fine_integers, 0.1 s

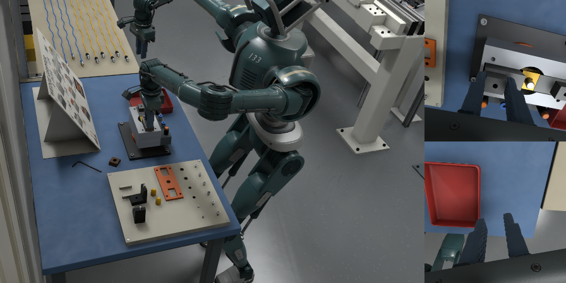R 392 -341 164, 1 0 -100, 29 -96 0, 24. L 449 10 112, 0 0 -100, 0 -100 0, 26. Base. Camera 821 1250 1155, -34 -68 -65, -93 34 13
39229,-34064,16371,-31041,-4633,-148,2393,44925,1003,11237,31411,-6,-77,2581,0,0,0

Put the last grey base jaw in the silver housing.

39219,-34068,16354,-31041,-4634,-153,2393,44960,1050,10068,31420,-6,-74,0,-7,-6,-1
